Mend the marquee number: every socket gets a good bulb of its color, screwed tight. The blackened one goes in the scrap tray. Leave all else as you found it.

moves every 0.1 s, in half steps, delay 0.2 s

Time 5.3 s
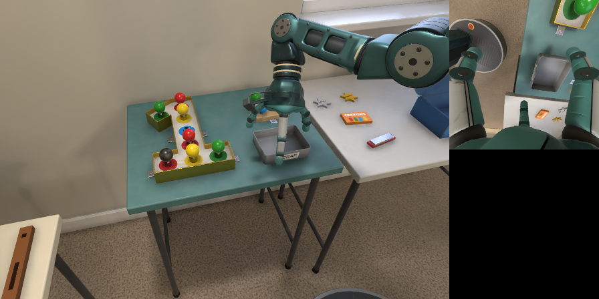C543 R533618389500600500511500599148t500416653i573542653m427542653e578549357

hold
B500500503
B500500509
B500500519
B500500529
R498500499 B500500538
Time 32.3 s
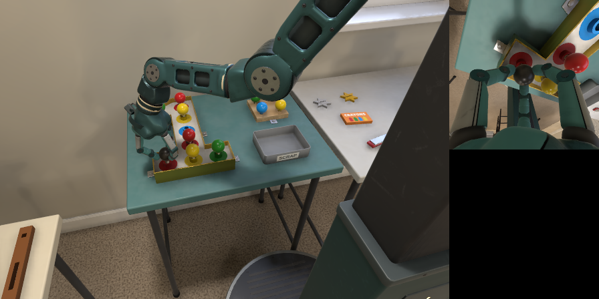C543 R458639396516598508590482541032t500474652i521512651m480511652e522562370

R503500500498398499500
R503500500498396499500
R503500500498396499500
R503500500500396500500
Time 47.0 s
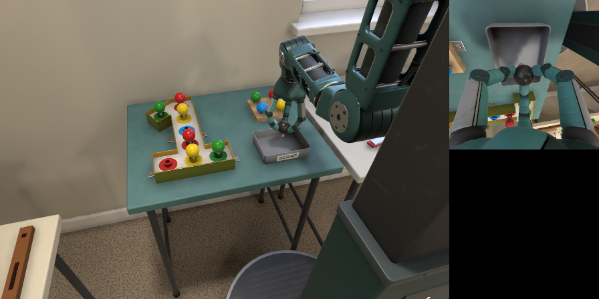C543 R544637420495598483472483405031t500475652i521512652m480512652e558572349

R500532500i476482484m524484485
R500522500i476482484m524484485
R500512500i476482484m524484485
R500506500i476482484m524484485
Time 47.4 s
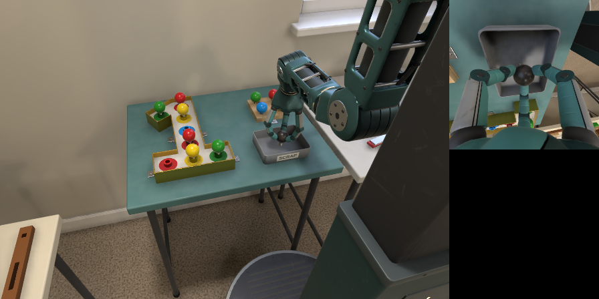C543 R544645420495598483472482405031t500475652i521512652m480512652e558572350

Ri476482484m524484485
Ri476482484m524484485
Ri476482484m524484485
Ri476482484m524484485
Rt500517493i481486489m518487490
Rt500506498i493495497m507496497
Rt500499500i501500500m499500500
Rt500499500
Rt500498500i501501500m499501500
Rt500498500i501501500m498501500
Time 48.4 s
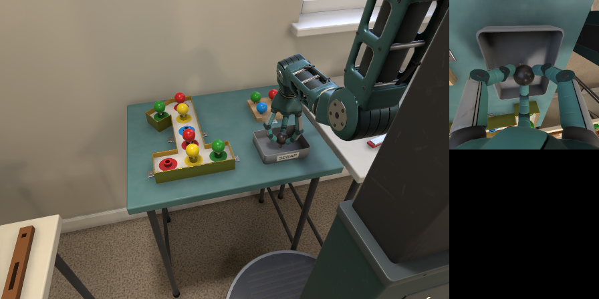C543 R544646420495599483472483405035t500473652i522513652m478513652e558572350

Rt500495500i506503500m494503500
Rt500494500i507504500m493504500
Rt500497500i505503500m495503500
Rt500499500i502501500
R500498500
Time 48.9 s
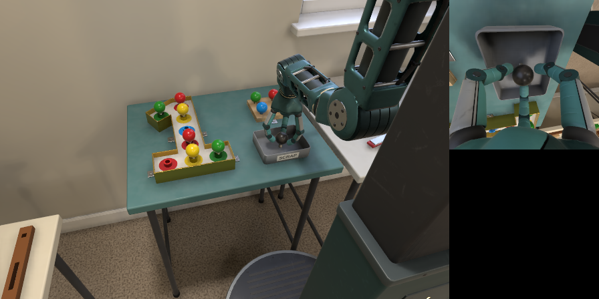C543 R544646420495598483472483405048t500467652i528516652m472516652e558572350

R500490500
R500478500
R499462502
R499450504
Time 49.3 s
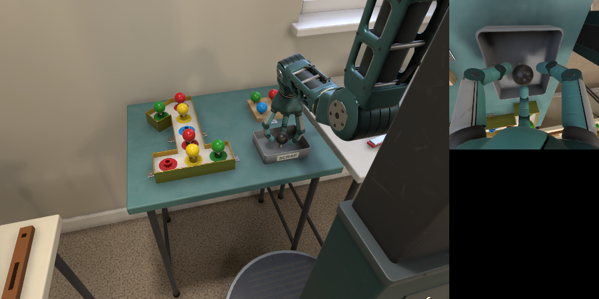C543 R544645420495599483472483405050t500467652i529517652m471517652e558572350

R493448520500498500500
R489454539500496500500
R482468566500492500500
R476480589498490499500
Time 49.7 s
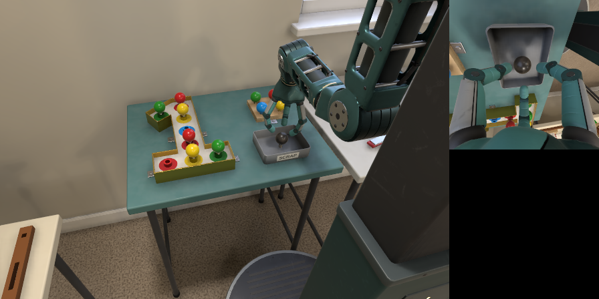C543 R543634423495599484473483405050t500467652i529517652m471517652e557572353

R471490600497490500500
R471494602499490502500
R474498595502490501500
R477500584503490500500
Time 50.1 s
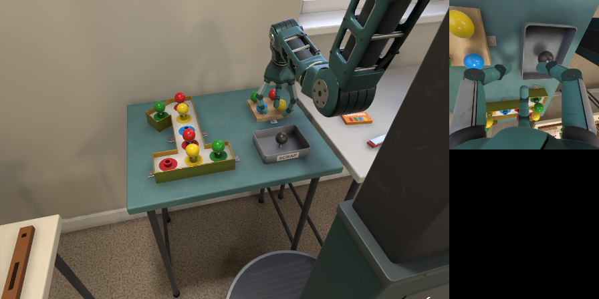C543 R538631442496598482480482404050t500467652i529517652m471517652e552569374

R481504568503492500500
R486508551502494501500
R492512529
R497512510
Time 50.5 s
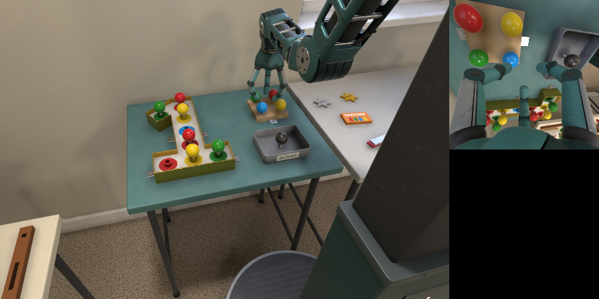C543 R533631459498598483487482402050t500467652i529517652m471517652e548563390

R499508502
R500504500
R500502500
hold
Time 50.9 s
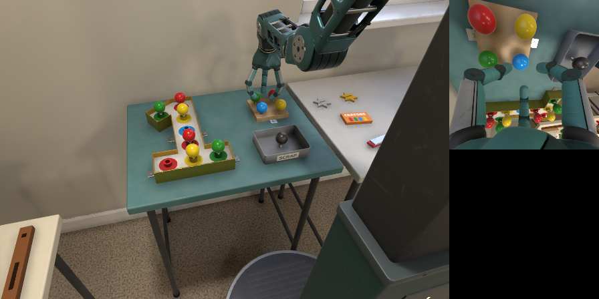C543 R532633462497598483487483402050t500467652i529517652m471517652e547562391

hold
R500508500500498500500
R500518500
R500530500
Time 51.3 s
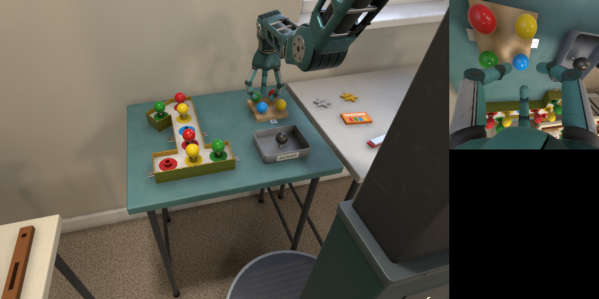C543 R532633462497598483487483402050t500467652i529517652m471517652e547562391

R500538500
R500540500
R499538502
R500528500
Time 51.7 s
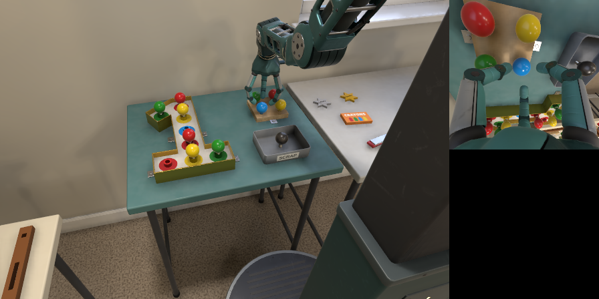C543 R532641462498598483488482402050t500467652i529517652m471517652e547560394

R500516500
R500508500
hold
hold
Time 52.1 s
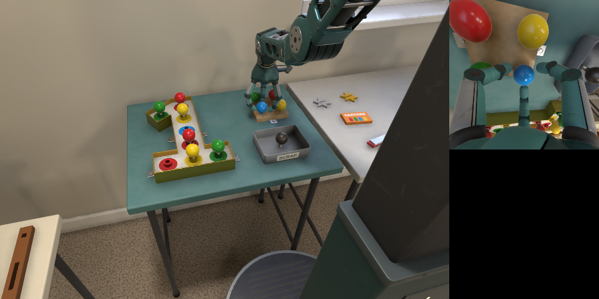C543 R532646462498598483488483402050t500467652i529517652m471517652e546559396

hold
R500500500t500505500i496497500m504498500
hold
Rt500505500i496497500m504498500
Rt500505500i496497500m504498500
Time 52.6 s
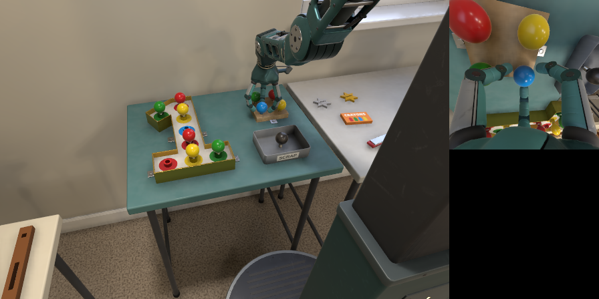C543 R532646462497598483488483402044t500470652i526515652m473515652e546559396

Rt500505500i496498500m504498500
Rt500505500i496497500m504498500
Rt500503499i495497498m504498498
Rt500511495i485491493m514492493
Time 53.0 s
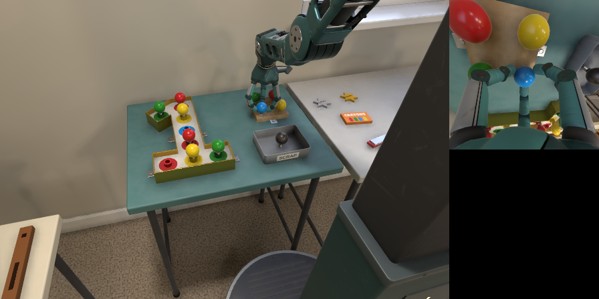C543 R532646462497598483488483402036t500475653i523513653m476514653e546559396

Rt500519491i476486486m524486487
Rt500521490i474485484m526485485
R500494500
R500484500
R500470500i475486485
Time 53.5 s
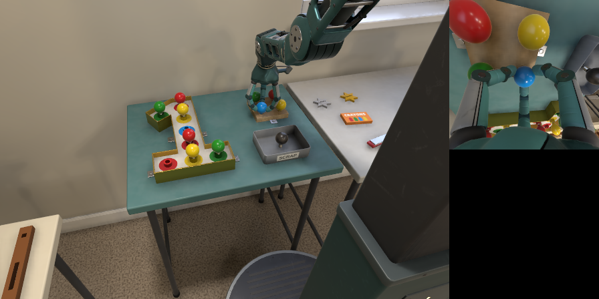C543 R532646462497598483488483402032t500476652i521512652m478513652e546559396

R500452500
R498436499
R497426498498500499500
R486428495498496499500
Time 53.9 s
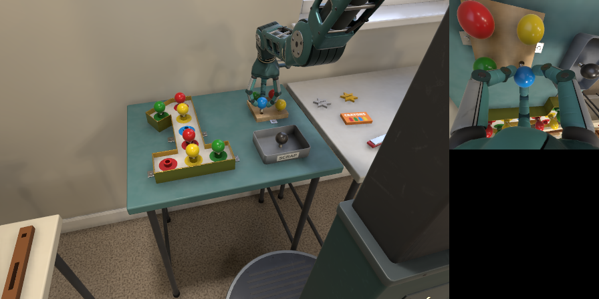C543 R532638462497599483488483402032t500477652i521512652m478513652e547561392

R468438487498492499500
R445452478498484499500
R423466467500478500500
R409476459500474500500
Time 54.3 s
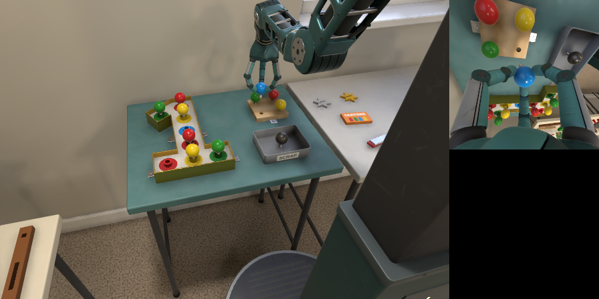C543 R529624460498599483491483402032t500477652i521512652m478513652e546562389

R403484458500472500500
R399488460499472502500
R399488460497472500500
R400488458499472502500
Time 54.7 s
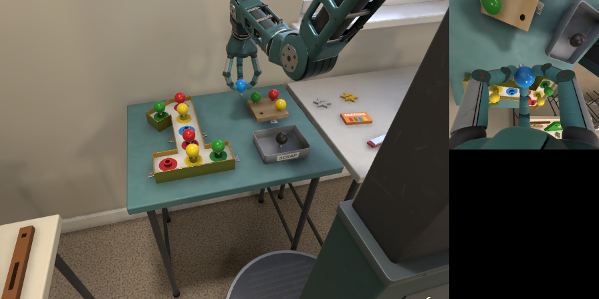C543 R507618451503599484512483402032t500477652i521512652m478513652e538563385

R400490458500472500500
R406490460500474500500
R415490464499476502500
R429490469499480502500
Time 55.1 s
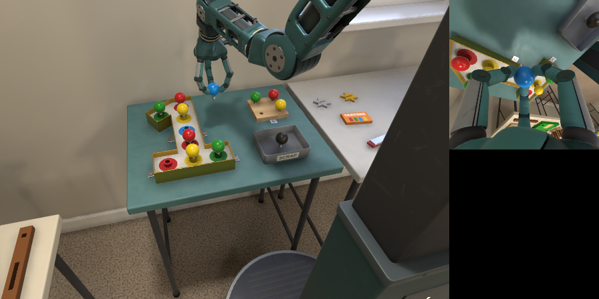C543 R485616442507598484533483407032t500477652i521512652m478513652e529560384

R441492475499484502500
R458496483499488502500
R472496487500492500500
R486498492500496500500
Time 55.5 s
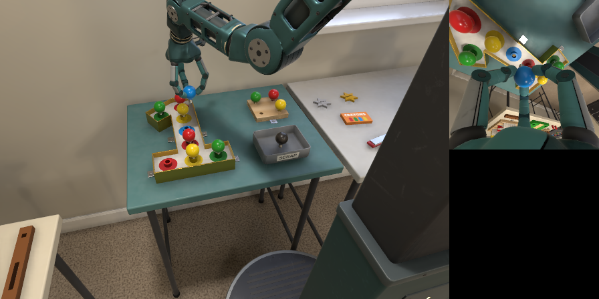C543 R471614436509598484545482413032t500477652i521512652m478513652e522557384

R494498498
hold
hold
hold
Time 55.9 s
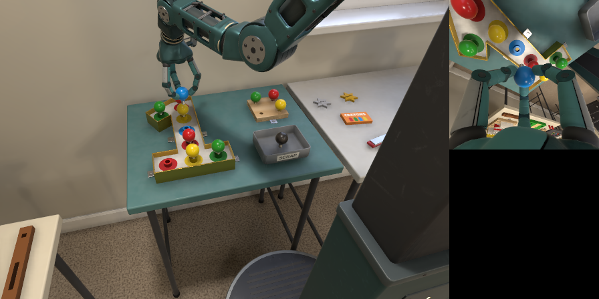C543 R468614434509598485548482414032t500477652i521512652m478513652e520556384

R500504500
R500518500e501518498
R500534500e501538498
R500546500e501548498
R500552500e501546498
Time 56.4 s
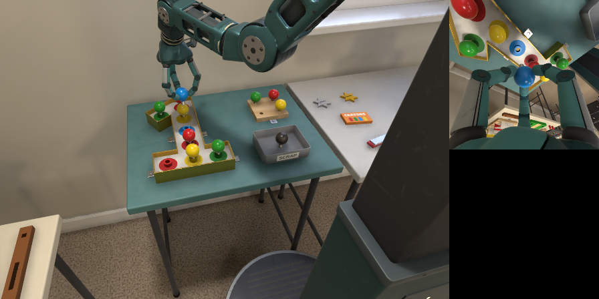C543 R468617434509598485548482414032t500477652i521512652m478513652e520560384

R500552500e501544498
R500546500e501544498
R500532500e501544498
R500516500e501530498
